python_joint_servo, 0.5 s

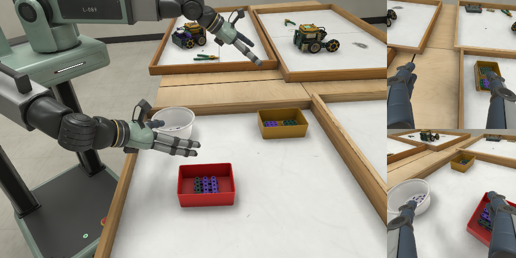R joints -17 75 153 64 -63 -2, 604 201 118, 9 87 -49, 99 -11 0, 126, tips 0 -75 146, 12 74 147, -12 74 147. L joints 38 87 58 -11 -38 105, 550 603 197, 51 56 -65, 74 -67 0, 126, tips 0 75 145, 12 -74 146, -12 -74 147. Torso joints 602. Camera 1048 -123 524, -61 54 -58, 70 71 -8
right.servo_j([-0.291, 1.313, 0.153, 1.121, -1.103, -0.037])
right.gripper.move(0.126)
right.move_thumb(0.000, -0.075, 0.146)
right.move_index(0.012, 0.074, 0.147)
right.move_middle(-0.012, 0.074, 0.147)
left.servo_j([0.669, 1.514, 0.058, -0.196, -0.670, 1.834])
left.gripper.move(0.126)
left.move_thumb(0.000, 0.075, 0.145)
left.move_index(0.012, -0.074, 0.146)
left.move_middle(-0.012, -0.074, 0.147)
torso.move(0.602)

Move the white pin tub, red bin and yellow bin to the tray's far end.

right.servo_j([-0.342, 1.350, 0.133, 0.836, -0.762, 0.420])
right.move_index(0.012, 0.073, 0.147)
right.move_middle(-0.012, 0.073, 0.147)
left.move_index(0.012, -0.074, 0.147)
